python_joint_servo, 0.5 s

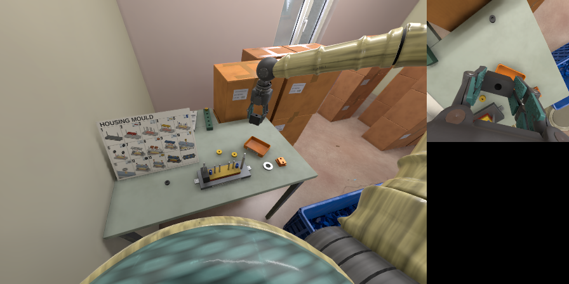R joints 144 52 30 112 111 69 -93, 673 -374 187, 4 -4 -100, -73 -68 0, 55. Torso joints 574. Base. Head -13 46. Camera 129 -19 623, 68 -16 -72, -23 -97 0
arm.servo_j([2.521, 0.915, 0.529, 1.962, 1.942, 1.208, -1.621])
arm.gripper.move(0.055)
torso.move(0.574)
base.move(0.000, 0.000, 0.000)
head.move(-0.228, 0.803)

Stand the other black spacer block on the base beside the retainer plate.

arm.servo_j([2.671, 0.845, 0.481, 2.184, 1.989, 1.213, -1.092])
arm.gripper.move(0.047)
